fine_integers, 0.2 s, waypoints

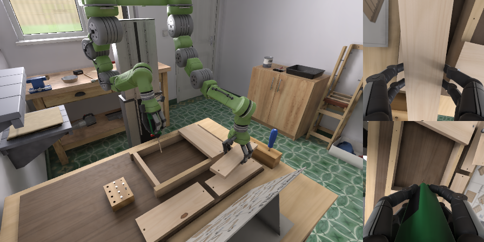R 366 -128 224, 21 5 -98, 92 31 21, 19, tips 20 -17 144, 18 18 146, -18 16 145, -18 -17 145. L 613 161 101, 1 0 -100, -98 -20 -1, 70, tips 19 44 146, 18 -43 146, -18 -43 146, -18 44 146. Base. Camera 1035 -423 700, -72 47 -52, 55 83 -1
36601,-12782,22355,17421,24271,2440,1869,2025,-1650,14435,1842,1819,14556,-1842,1646,14529,-1842,-1700,14541,61267,16077,10050,-24265,19810,-160,7042,1860,4363,14634,1842,-4279,14643,-1842,-4271,14643,-1842,4379,14622,0,0,0

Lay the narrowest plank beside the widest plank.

36553,-12819,22549,16118,22574,5520,446,1865,1965,12078,1842,-3400,10347,-1842,-3409,10342,-1442,3493,10253,49394,6780,14051,-29853,9264,-406,5545,1855,-140,13130,1842,2077,11469,-1842,2068,11466,-1842,-2096,11446,-61,-44,-2
